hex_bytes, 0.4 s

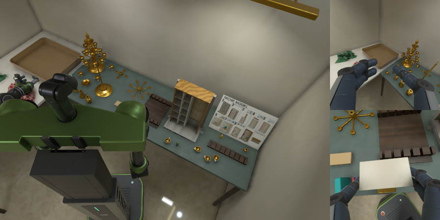R -165 1367 851, 22 87 43, 89 0 -47, 94, tips 0 -55 145, 12 56 146, -12 56 147. L -759 979 855, -27 35 90, 96 0 29, 34, tips 0 26 145, 12 -25 147, -12 -25 146. Base. Camera 2276, 5 83 56, 100 -6 0

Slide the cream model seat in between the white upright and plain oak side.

940C6E86D7EF7AB7F25EE8008008008008008008008008008018047FE800800800BBC800800800800800800800800800800800800
